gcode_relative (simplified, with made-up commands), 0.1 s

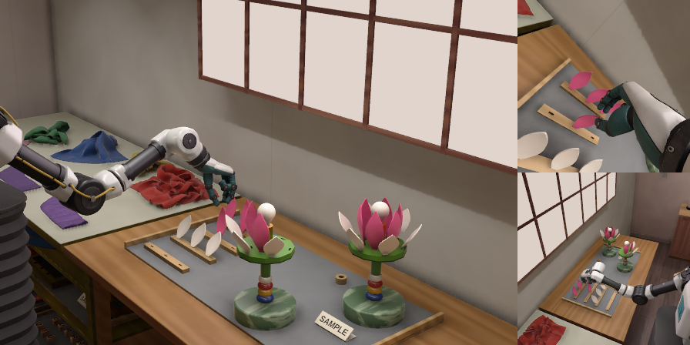R 655 -300 135, 0 -21 -98, 99 -13 3, 16, tips 15 31 124, 23 62 125, 7 62 125, -10 40 66, -21 39 60. Base. Camera -709 -1746 915, 68 65 -33, 69 -72 1

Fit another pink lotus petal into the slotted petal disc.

G91 G1 X0.5 Y-2.0 Z-7.9 A0.0 B0.0 C0.0 S8.4
M100 (thumb) 0.0 1.9 0.0
M100 (index) 0.0 -1.6 0.0
M100 (middle) 0.0 -1.6 0.0
